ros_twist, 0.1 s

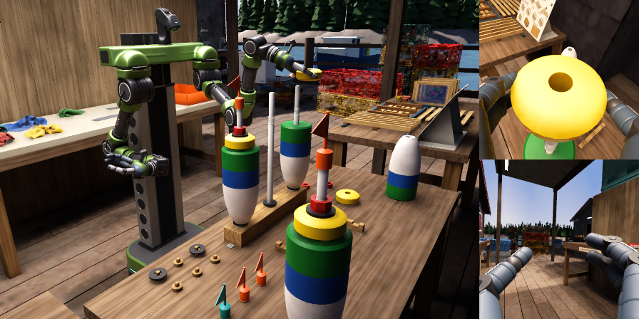R 173 -442 231, -39 -84 38, -87 47 13, 63, tips 0 -41 146, 12 39 146, -12 40 147. L 717 131 553, 53 69 -49, 79 -61 0, 90, tips 0 54 145, 12 -53 147, -12 -54 146. Base. Camera 1427 -1177 726, -59 73 -34, 78 63 -1

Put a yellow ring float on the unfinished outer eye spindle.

right_twist: {linear: {x: -0.003, y: -0.005, z: -0.002}, angular: {x: 0.00, y: 0.00, z: 0.00}}
right_gripper: {position: 0.063}
right_thumb: {thumb_x: 0.000, thumb_y: 0.000, thumb_z: 0.000}
right_index: {index_x: 0.000, index_y: 0.000, index_z: 0.000}
right_middle: {middle_x: 0.000, middle_y: 0.000, middle_z: 0.000}
left_twist: {linear: {x: -0.067, y: -0.075, z: -0.044}, angular: {x: 0.00, y: 0.00, z: 0.00}}
left_gripper: {position: 0.075}
left_thumb: {thumb_x: 0.000, thumb_y: 0.000, thumb_z: 0.000}
left_index: {index_x: 0.000, index_y: 0.000, index_z: 0.000}
left_middle: {middle_x: 0.000, middle_y: 0.000, middle_z: 0.000}
cmd_vel: {linear: {x: 0.000, y: 0.000}, angular: {z: 0.00}}
